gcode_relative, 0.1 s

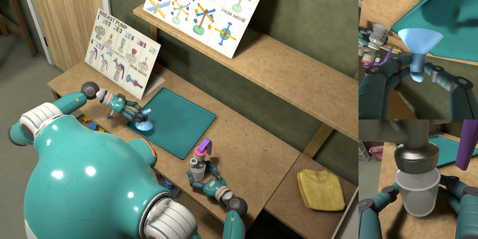R 362 -107 44, 28 91 -31, 96 -29 0, 55, tips 0 -36 145, 12 36 147, -12 37 146. L 388 204 112, 46 -77 -45, 72 62 -32, 17, tips 0 17 144, 12 -17 146, -12 -18 147. Base. Camera -212 -392 1176, 51 35 -79, 62 -78 6

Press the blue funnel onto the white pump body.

T1 G91 G1 X0.0 Y0.0 Z0.0 A0.0 B0.0 C0.0 S40.1
T2 G91 G1 X-5.1 Y-13.5 Z10.6 A-0.5 B6.2 C-4.8 S2.4
